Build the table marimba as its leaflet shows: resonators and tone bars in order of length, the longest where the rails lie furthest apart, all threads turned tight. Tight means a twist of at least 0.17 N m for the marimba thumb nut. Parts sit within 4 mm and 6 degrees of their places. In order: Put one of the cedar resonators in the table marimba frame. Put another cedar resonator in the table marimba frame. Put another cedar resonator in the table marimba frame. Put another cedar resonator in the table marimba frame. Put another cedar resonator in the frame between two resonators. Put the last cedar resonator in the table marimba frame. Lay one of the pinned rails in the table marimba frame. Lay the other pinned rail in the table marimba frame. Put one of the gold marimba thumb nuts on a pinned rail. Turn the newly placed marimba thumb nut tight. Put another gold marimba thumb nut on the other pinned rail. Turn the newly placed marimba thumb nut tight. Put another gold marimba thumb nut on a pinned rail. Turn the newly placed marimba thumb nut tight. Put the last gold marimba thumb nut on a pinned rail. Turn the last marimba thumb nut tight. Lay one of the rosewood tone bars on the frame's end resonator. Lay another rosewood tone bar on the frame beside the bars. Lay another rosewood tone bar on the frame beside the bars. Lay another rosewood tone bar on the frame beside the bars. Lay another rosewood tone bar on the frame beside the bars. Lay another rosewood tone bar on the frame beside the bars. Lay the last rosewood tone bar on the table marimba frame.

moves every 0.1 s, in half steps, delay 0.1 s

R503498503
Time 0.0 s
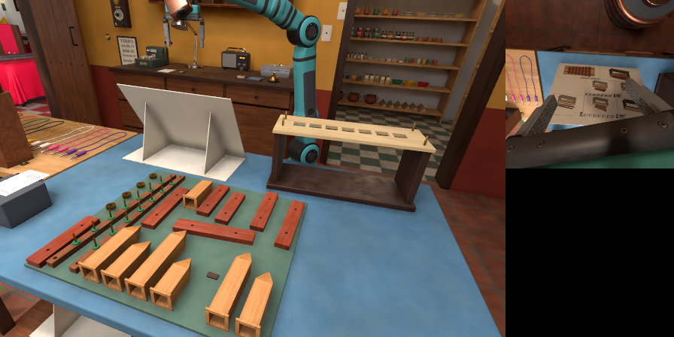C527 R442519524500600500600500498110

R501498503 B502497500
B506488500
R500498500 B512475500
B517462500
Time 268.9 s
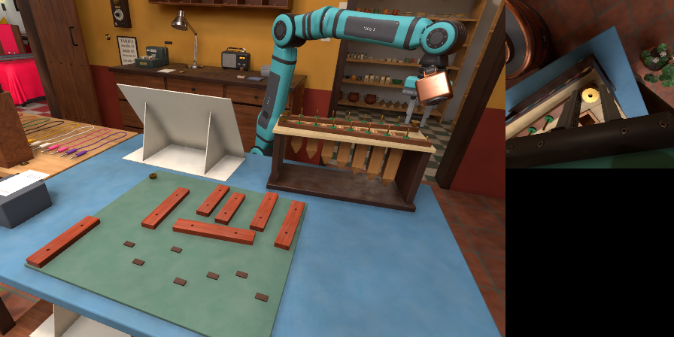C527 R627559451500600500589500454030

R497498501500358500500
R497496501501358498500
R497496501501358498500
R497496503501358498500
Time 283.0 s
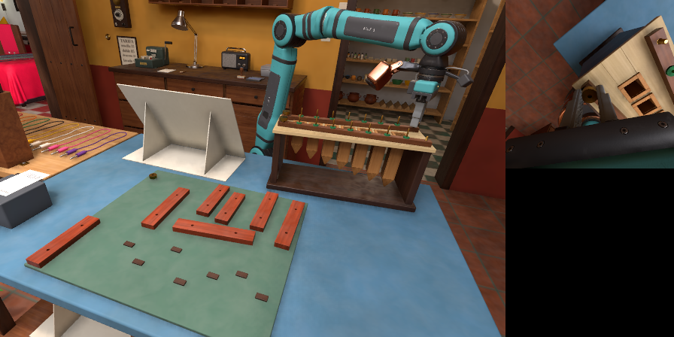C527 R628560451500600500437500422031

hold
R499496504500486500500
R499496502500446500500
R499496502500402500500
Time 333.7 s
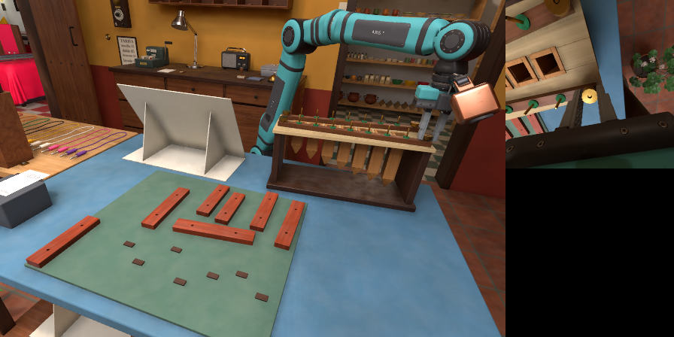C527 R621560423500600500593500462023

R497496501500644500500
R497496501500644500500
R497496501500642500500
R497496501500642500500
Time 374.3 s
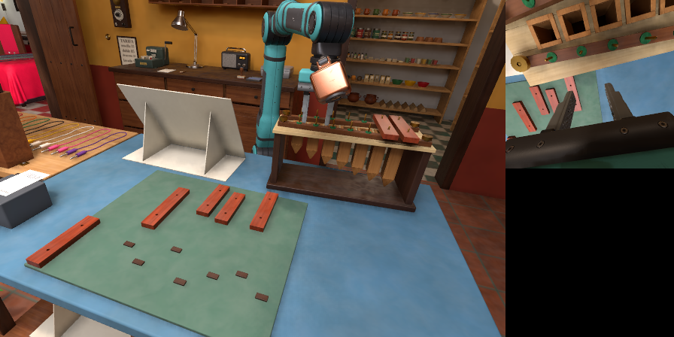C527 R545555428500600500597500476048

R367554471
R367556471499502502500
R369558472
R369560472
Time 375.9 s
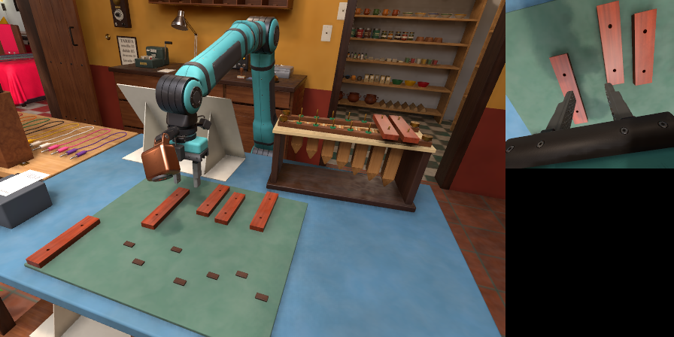C527 R462595408501600500596499472048

R447558488
R474534494
hold
hold
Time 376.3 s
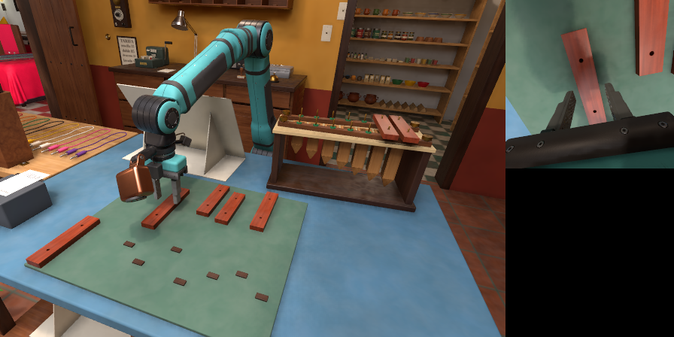C527 R451606405501600500596500471048

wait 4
R504496501
hold
hold
R504498501
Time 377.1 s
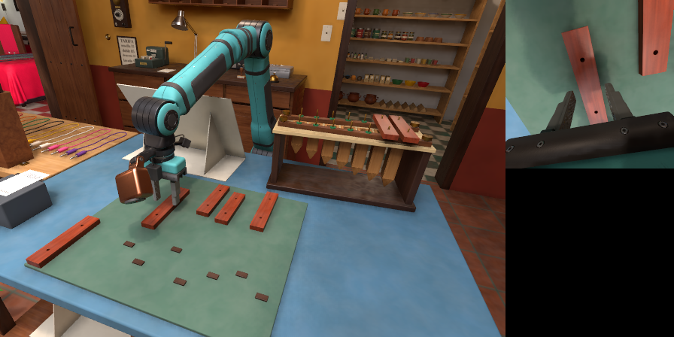C527 R451606405500600500596500471048

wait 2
R502506501
R501516503
R501524503
R501524503
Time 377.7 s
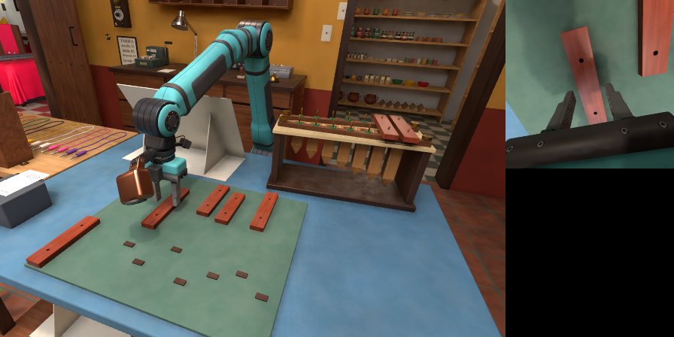C527 R451607405500600500596500471048

R501518503
R501512503
hold
hold
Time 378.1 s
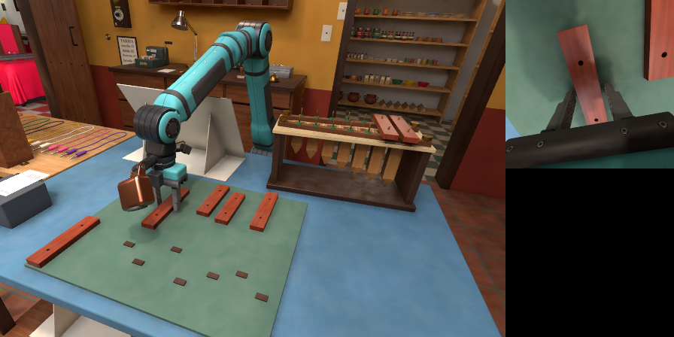C527 R451611405500600500596500471048

hold
R502496501500500500496
hold
R502498501500500500496
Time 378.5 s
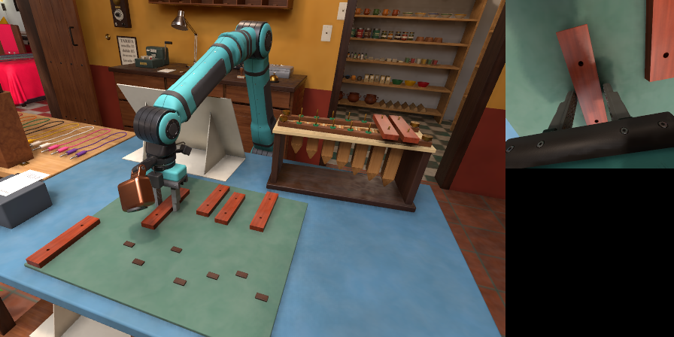C527 R451612405500600500596500471044

hold
R504498501500500500496
hold
R502496501500500500496
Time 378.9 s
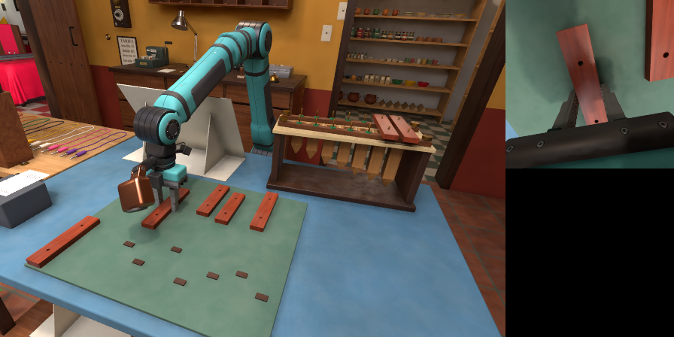C527 R451612405500600500596500471036

R501496503
R501496503500500500496
R501496503500500500505
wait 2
R504468501
R507438503
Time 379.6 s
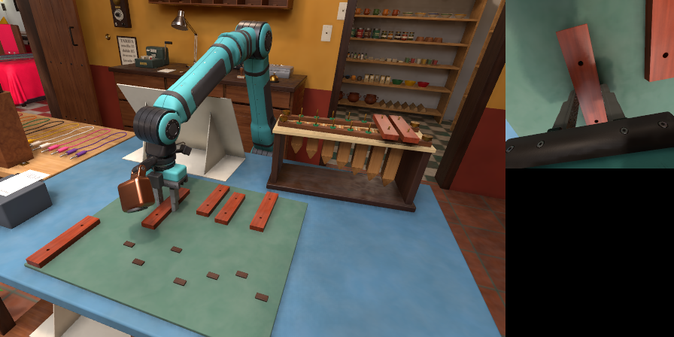C527 R451612405500600500596500471036

R529404509
R554388517500498500500
R580384525
R598388530500498500500
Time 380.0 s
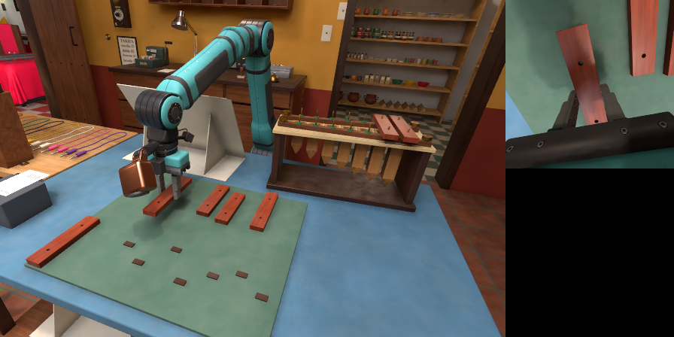C527 R454600406500600500596500471036

R605394533
R610396533500498500500
R612400533
R616402533
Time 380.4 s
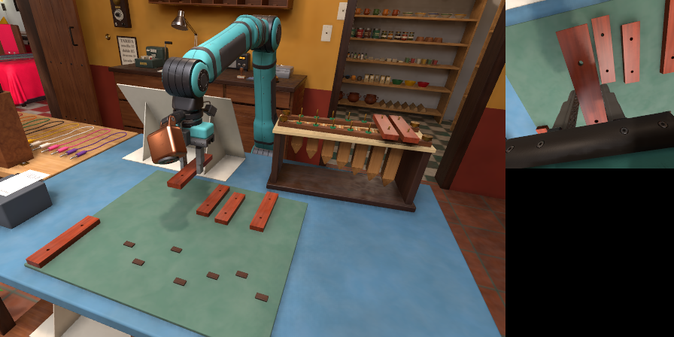C527 R470583411500600500596500472036

R618406534
R620410534501498498500
R622416533
R626420535
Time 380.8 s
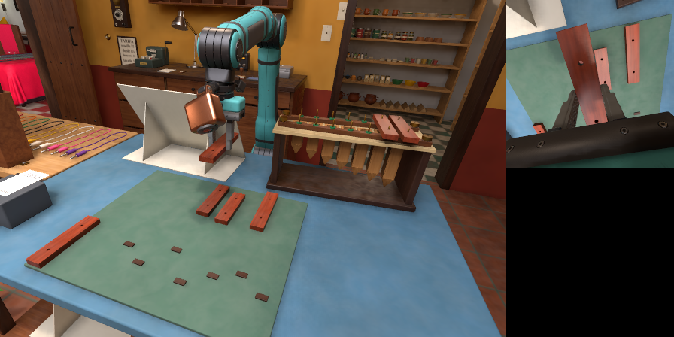C527 R489568416500600500596500473036

R630426536500498500500
R632430537
R635436538
R637442539499498497500
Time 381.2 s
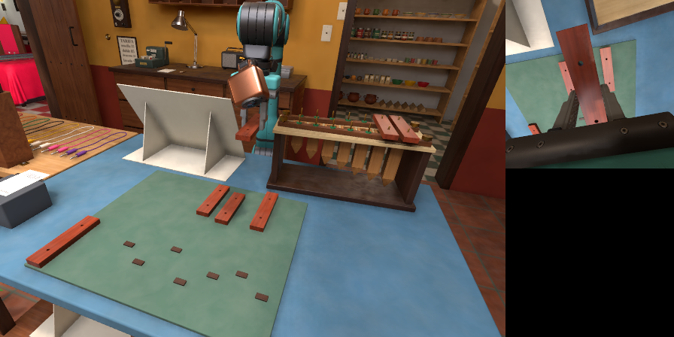C527 R509556421499600500597501474036

R638452542
R639458544
R641466547501498498500
R641472545
